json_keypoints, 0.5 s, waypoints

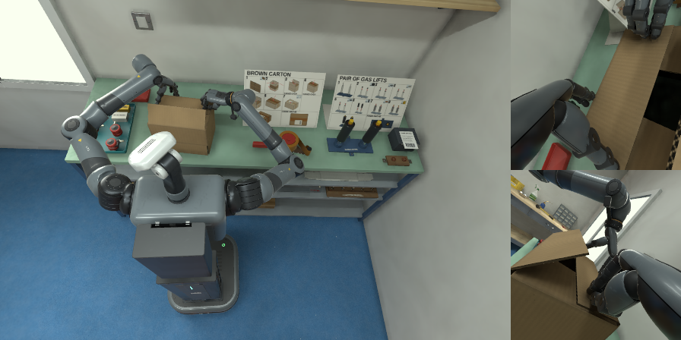R 583 -51 1048, 19 47 -86, 30 81 51, 0, tips 14 44 120, 24 50 125, 6 53 126, -13 51 121. L 643 134 1041, -18 17 -97, -73 63 25, 96, tips 17 13 122, 29 -106 124, 6 -107 125, -18 -107 121. Base. Camera -324 -156 2044, 49 -10 -86, -6 -100 8
{"right": {"points": [560.8, -107.3, 1152.0, 580.4, -59.0, 1043.4, 586.3, -42.8, 1053.5], "thumb": [13.9, 43.8, 120.0], "index": [23.7, 50.2, 124.7], "middle": [5.6, 52.8, 125.7], "ring": [-13.0, 51.3, 121.0]}, "left": {"points": [665.2, 113.4, 1156.8, 600.5, 170.2, 1055.1, 685.7, 97.0, 1026.2], "thumb": [17.1, 12.9, 121.9], "index": [29.0, -105.8, 123.5], "middle": [5.6, -106.6, 125.1], "ring": [-18.0, -107.4, 120.7]}, "base": [0.0, 0.0, 0.000]}

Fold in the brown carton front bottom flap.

{"right": {"points": [551.4, -103.1, 1150.6, 570.8, -54.7, 1042.1, 576.7, -38.5, 1052.2], "thumb": [16.1, 56.0, 113.1], "index": [23.3, 42.4, 120.7], "middle": [5.6, 46.2, 121.7], "ring": [-12.7, 51.6, 121.3]}, "left": {"points": [645.0, 137.2, 1155.4, 587.8, 202.1, 1054.0, 662.1, 118.2, 1024.6], "thumb": [17.3, 12.4, 122.2], "index": [29.0, -107.3, 123.5], "middle": [5.6, -106.7, 125.0], "ring": [-17.9, -107.7, 120.9]}, "base": [0.1, 0.0, -0.001]}
